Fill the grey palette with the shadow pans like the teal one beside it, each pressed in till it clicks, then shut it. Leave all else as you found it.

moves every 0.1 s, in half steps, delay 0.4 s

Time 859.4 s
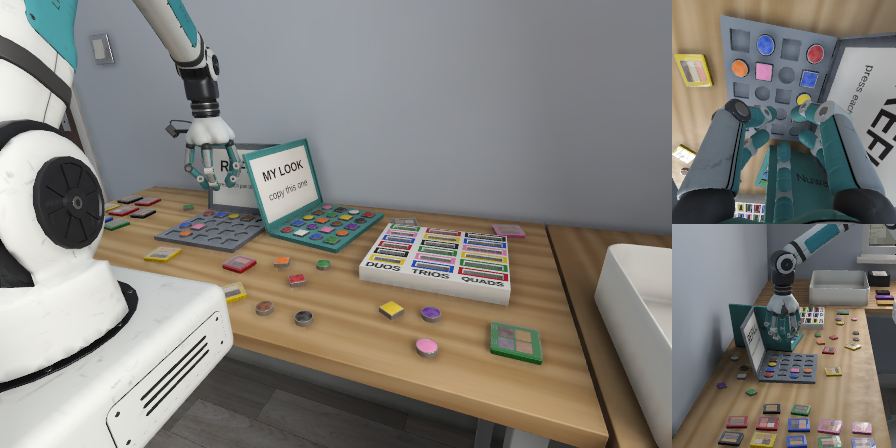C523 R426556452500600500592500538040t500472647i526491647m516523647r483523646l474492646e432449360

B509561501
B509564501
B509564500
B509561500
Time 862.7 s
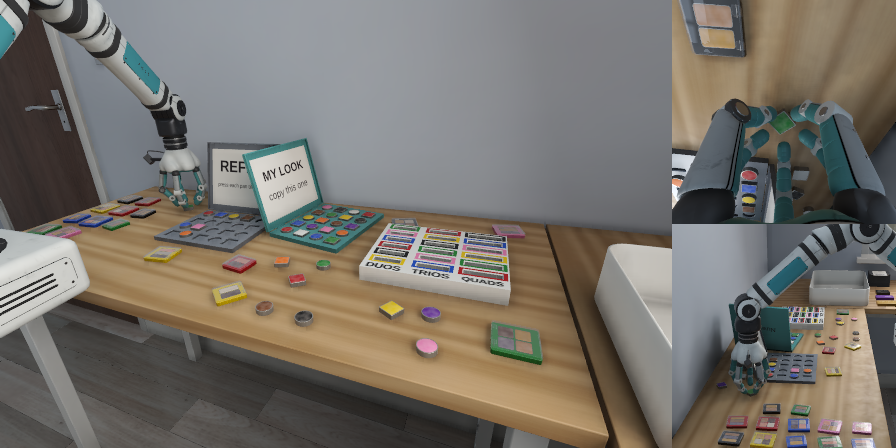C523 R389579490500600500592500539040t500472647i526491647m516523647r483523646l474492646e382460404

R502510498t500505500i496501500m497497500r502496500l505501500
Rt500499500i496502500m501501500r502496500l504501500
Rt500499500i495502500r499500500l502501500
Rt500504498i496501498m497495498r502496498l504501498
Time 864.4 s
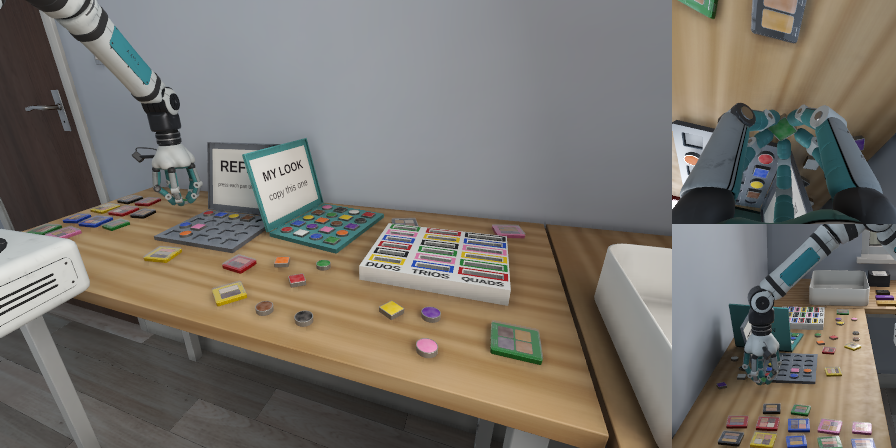C523 R391574475500600500582500558028t500478646i520494646m513518647r487518646l479493646e382450393

R516500417498464498500
R517504419500464498500
R518508425500464500500
R516516444500474500500
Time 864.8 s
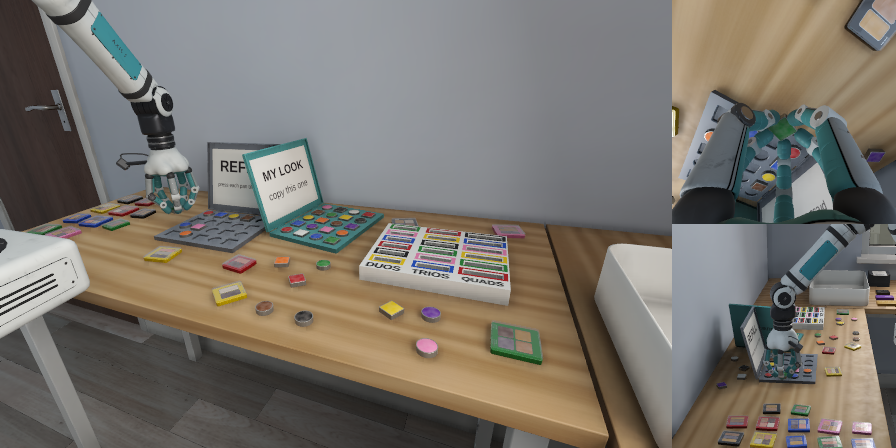C523 R394574458500600500562500578028t500478646i520494646m513518646r487518646l479493646e383443382

R510524467498484500500
R506518487
hold
R502498498500500500500
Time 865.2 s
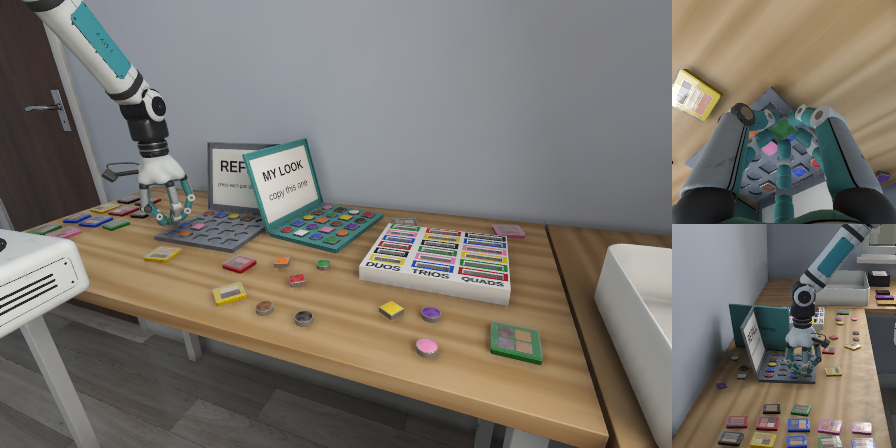C523 R398576443500600501541499591028t500478646i520493646m513518646r487518646l479493646e384440373

hold
hold
R500504498500502500500t500504499i496500499m498496498r502496498l504501498
R499506496t500501499i499500499m499499499r501499499l501500499
R499504496502502500500t500500499i501500500m500501500r500501500l499500500
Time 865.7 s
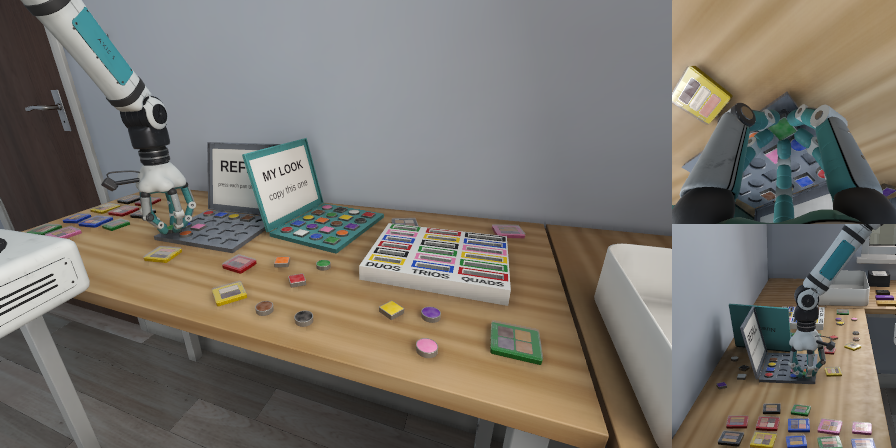C523 R398579441500600500538500592028t500478646i520493646m513518646r487518646l479493646e384440375

Rt500499500
R502496498t500499500i501500500m501501500r499501500l499500500
R502492500t500499500
R502488500t500497500i503499500m502502500r498502500l497499500
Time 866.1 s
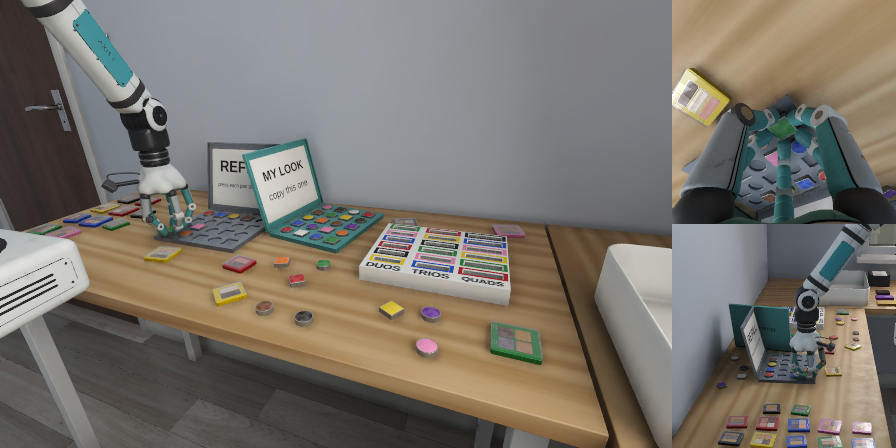C523 R398580441500600500539500592030t500477646i520493646m513518646r487519646l478493646e384440375

R500484502t500497500i503499500m502503500r498502500l497499500
R498478521t500497500i504499500r498502500l497499500
R493474546
R483478579m501501500
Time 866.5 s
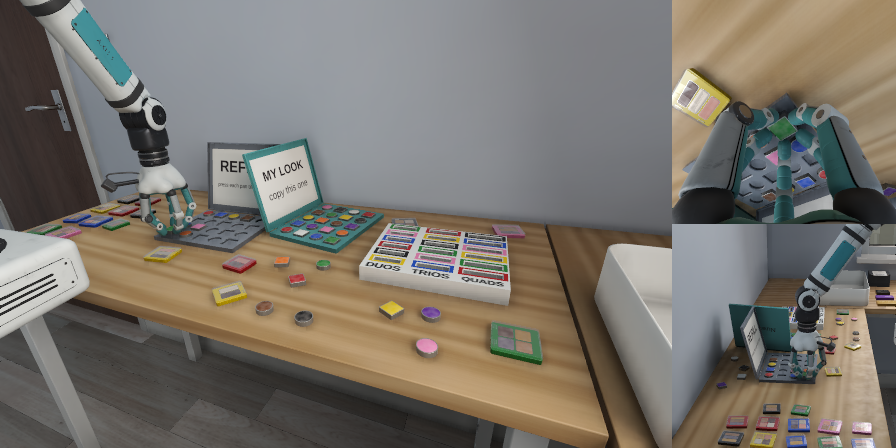C523 R398579441500600500539499592033t500475647i522493646m514520646r486520646l477493646e384440374

R473486603
R467494614
R465496615500498500500
R467498614
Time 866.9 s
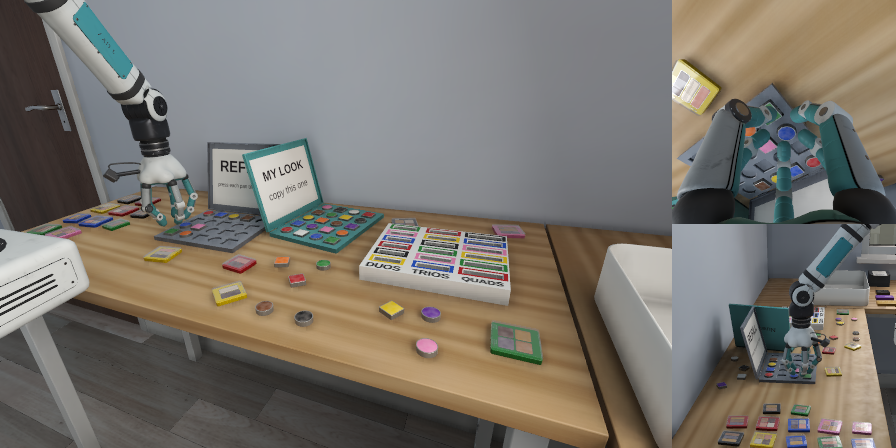C523 R396574451500600500540499592038t500472647i525492646m516522646r484522647l474492646e383441378

R476498615i501500500
R492498616
R514498613502498502500
R547504593
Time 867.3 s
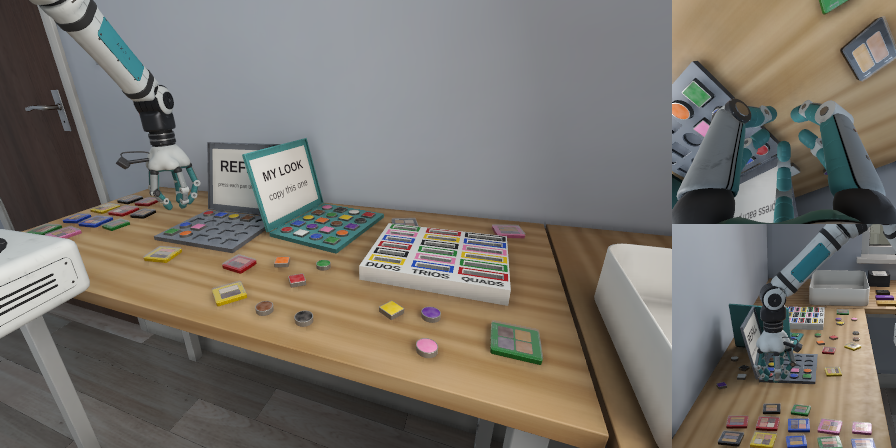C523 R389573476501600499539500592039t500472647i526492646m516522646r484522647l474492646e381451394

R569510570
R563516543
R541520521
R518512507
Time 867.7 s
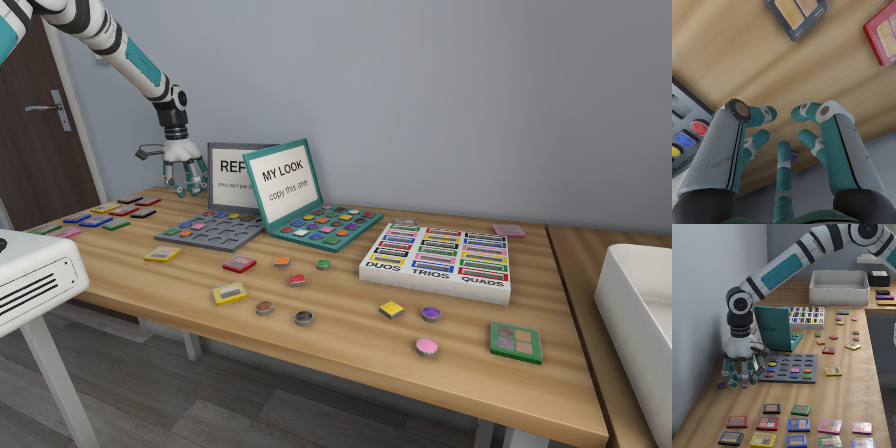C523 R391574500500600499538501593039t500472647i526492646m516522646r484522647l474492646e383466409

R506502501
hold
hold
R502506498
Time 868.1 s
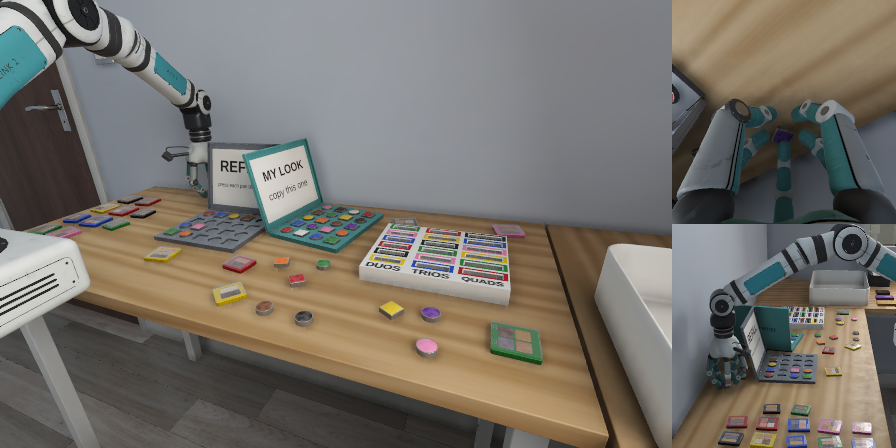C523 R401578506500600500538500593039t500472647i526492646m516522646r484522647l474492646e388473414

R502514498
R502514498
R502508498
R501504496
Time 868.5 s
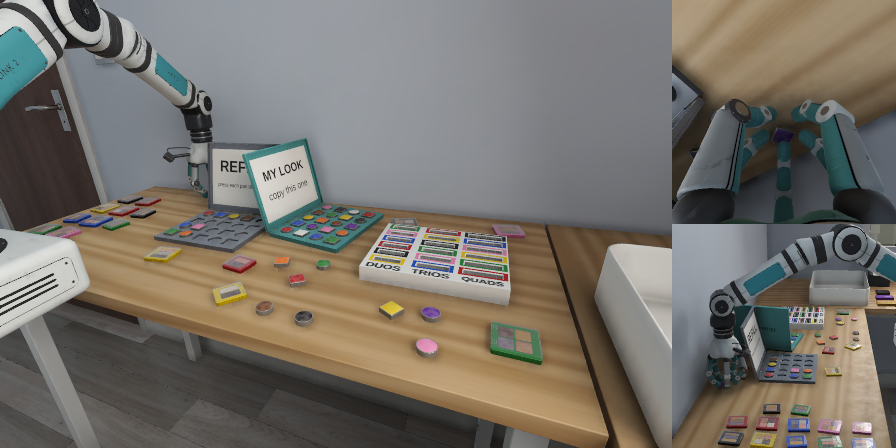C523 R401578506500600500538500593039t500472647i526492646m516522646r484522647l474492646e388473414

hold
R494502489r499501501
R488502482
R486502478
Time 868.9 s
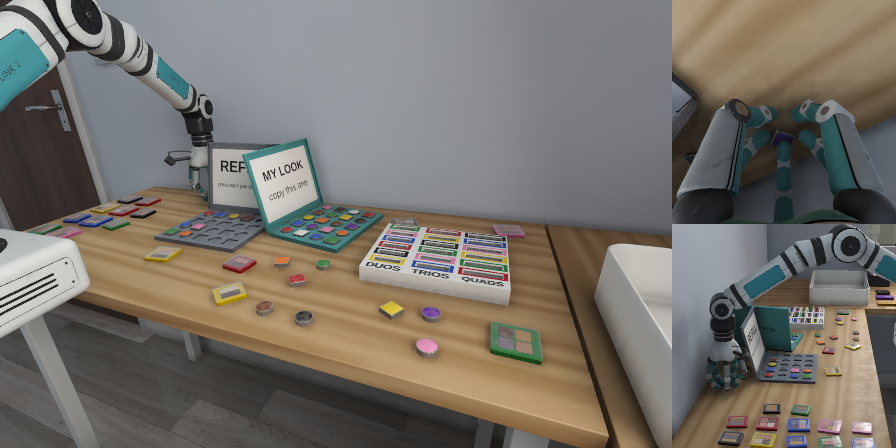C523 R401581506500600501538499593038t500472647i526492646m516522646r484522646l474492646e388474414

R486502480
R491502485r498502502
hold
R499502496
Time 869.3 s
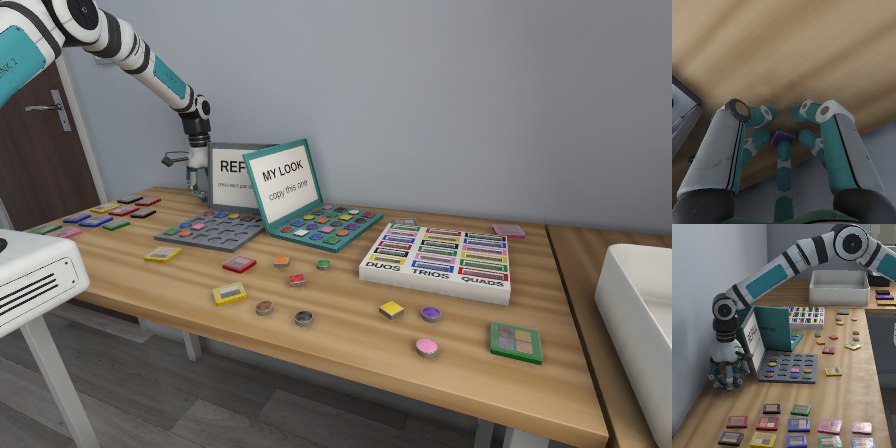C523 R399581504500600501538499593038t500472647i526492646m516522646r485521646l474492646e387472413

Rr497503502
R499500496
R496490499498498500500
R491478504500494500500r497503502
R477474517500484500500r499501500
R469478527500474500500r501499499
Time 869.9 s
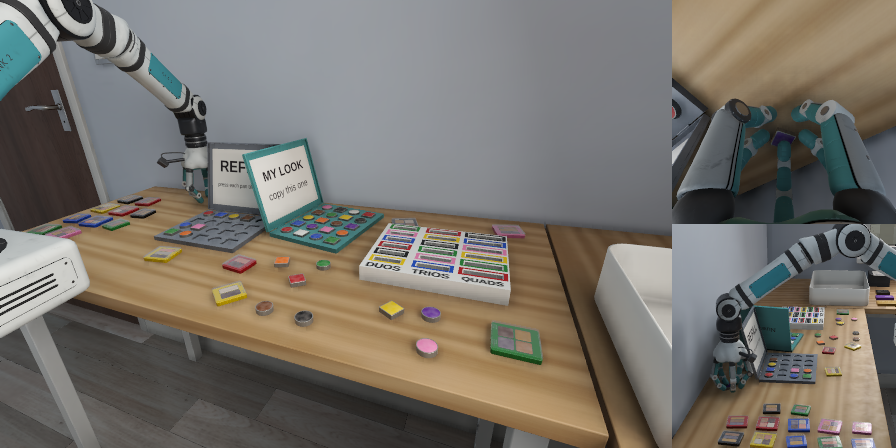C523 R398580502500600501538499592038t500472647i526492646m516522646r485521646l474492646e386470412

R475490527500470500500
R491496518500468502500
R509498506500466502500
R526496497500466500500r501499500
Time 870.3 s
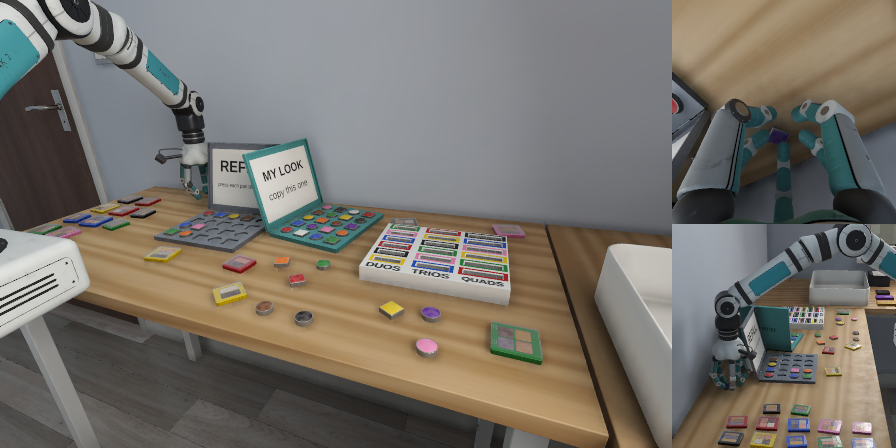C523 R394577505501600500530500595041t500472647i526492646m516522646r482524648l474492646e384472413

R540500488500468500500
R548502485500470500500
R542510488502476500500
R527516493502484500500
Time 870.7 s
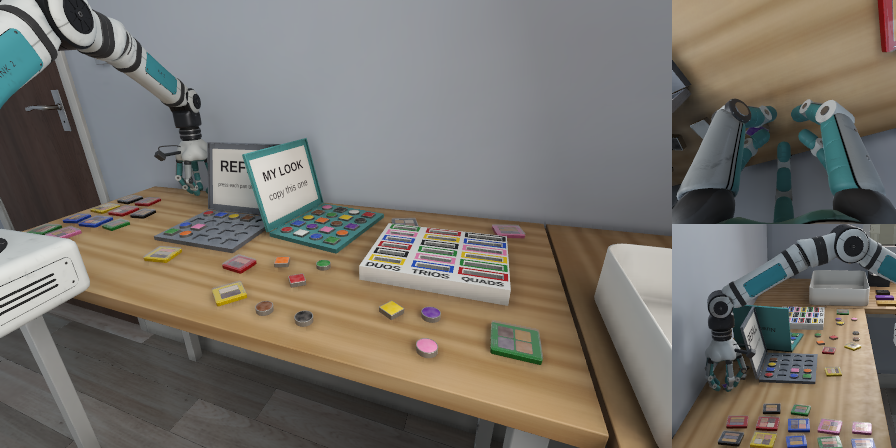C523 R394576508500600500506500600040t500472647i526492646m516522646r483523647l474492646e385474414

R513512495
hold
R502498498
hold
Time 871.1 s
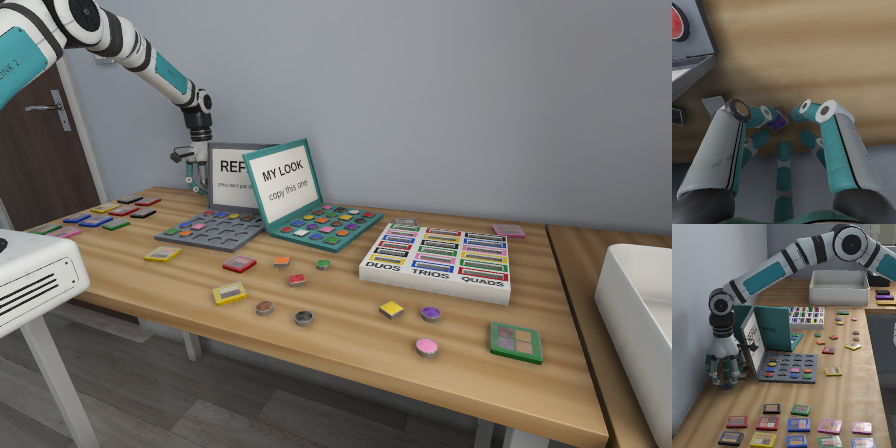C523 R402578506500600500486500599039t500472647i526492646m516522646r484522647l474492646e388474414

Rt500502500i499500500m499499500r501498500l501500500
R500506498t500505500i496501500m497496500r503496500l504501500
R500514498500498500500t500505500r503496500
R502520498t500505500i496501500m497496500r503495500l504501500
R502518498t500505500i496501500m497496500r503495500l504501500
R502510498t500499500i496501500m500499500r501499499l504502500
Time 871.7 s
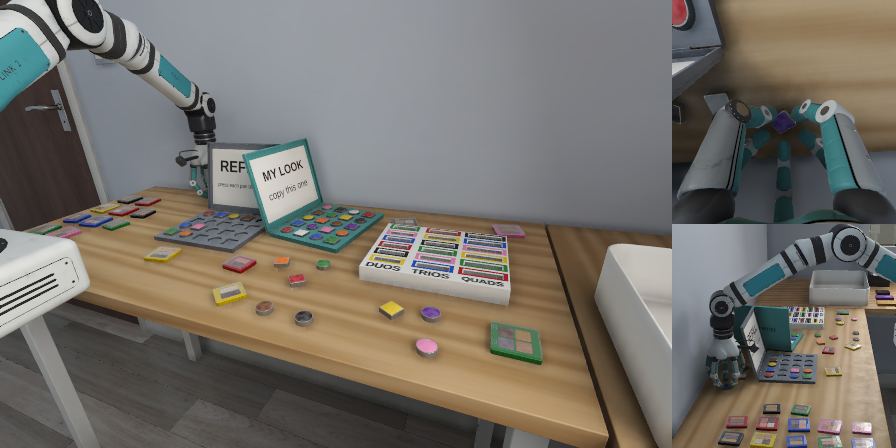C523 R403580506500600501485500599036t500474647i525492646m515521647r485521647l475492646e389474414

Rt500500499i496501500r500500499l500501500
Rt500502499i499500500m499498499r501498499l501500499
Rt500506499i496501498m496495498r504494498l505502498
Rt500507498i495502497m496494497r505492497l507502497
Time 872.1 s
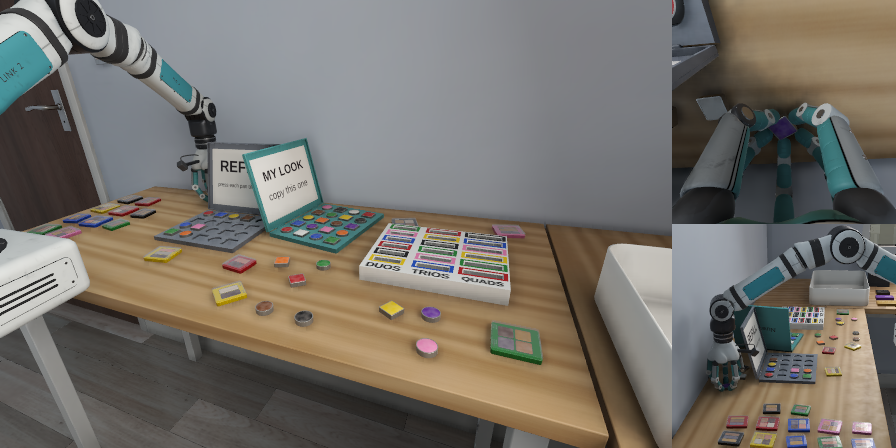C523 R403582506500600501484499599029t500478647i521493647m513518647r487518647l479493647e389475415

Rt500506498m496494497r504493497
R500502498
R499494496
R493476493
R479456488500502500500r503493497
R453452470500508500500i495501498
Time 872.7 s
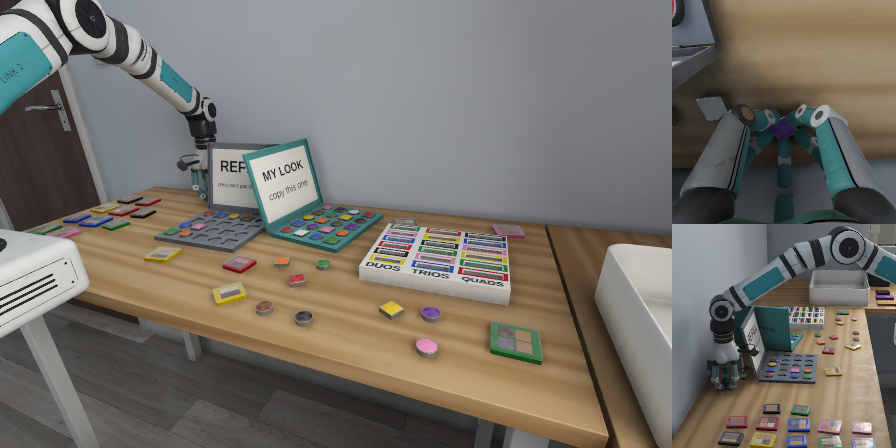C523 R403582506500600500484500599027t500478647i520494646m512518647r488518647l480493646e389476415

R433464448500514500500
R434480421500520500500
R451492404500524502500
R485496391500526502500
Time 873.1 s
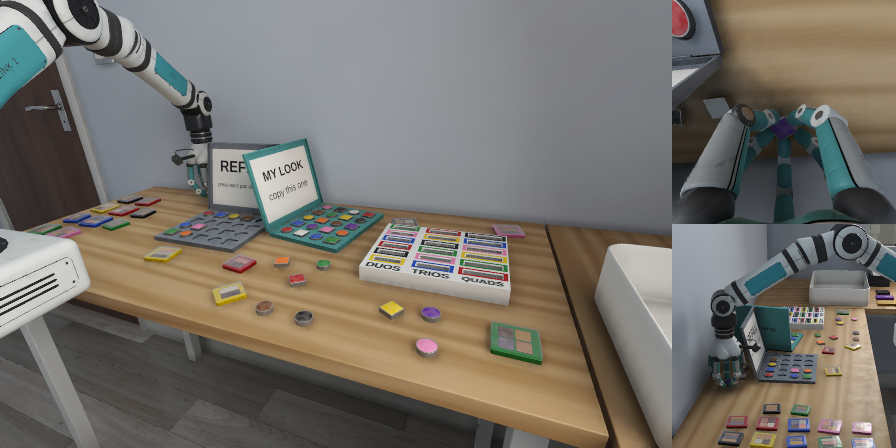C523 R398576503500600500486500599027t500478647i520494646m512518647r488517647l480493646e386470411

R517498389498524500500
R544498392498522500500
R559500397498520500500
R566498399500520500500
